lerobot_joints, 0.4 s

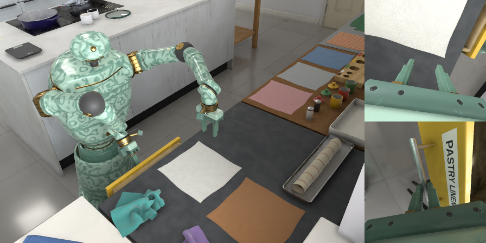R joints 131 -6 -140 130 -155 75 41, 444 -55 695, 53 0 -85, 85 0 53, 12. L joints 133 19 -125 62 -85 94 -85, 677 189 871, 0 0 -100, -100 -1 0, 49. Torso joints 141. Base. Camera 1378 -638 1734, -58 55 -60, 72 69 -6
{"right_j1.pos": 130.7, "right_j2.pos": -6.3, "right_j3.pos": -140.2, "right_j4.pos": 130.2, "right_j5.pos": -154.8, "right_j6.pos": 74.9, "right_j7.pos": 41.2, "right_grip.pos": 11, "left_j1.pos": 132.8, "left_j2.pos": 19.1, "left_j3.pos": -125.4, "left_j4.pos": 62.0, "left_j5.pos": -85.3, "left_j6.pos": 94.2, "left_j7.pos": -85.1, "left_grip.pos": 45, "t1.pos": 141.3, "forward.pos": 0.0, "left.pos": 0.0, "turn_left.pos": 0.0}

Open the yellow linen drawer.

{"right_j1.pos": 130.1, "right_j2.pos": -3.6, "right_j3.pos": -136.4, "right_j4.pos": 133.5, "right_j5.pos": -146.7, "right_j6.pos": 70.8, "right_j7.pos": 37.8, "right_grip.pos": 0, "left_j1.pos": 132.9, "left_j2.pos": 19.1, "left_j3.pos": -125.4, "left_j4.pos": 62.2, "left_j5.pos": -85.4, "left_j6.pos": 94.2, "left_j7.pos": -85.0, "left_grip.pos": 45, "t1.pos": 141.1, "forward.pos": 0.1, "left.pos": 0.1, "turn_left.pos": 0.0}
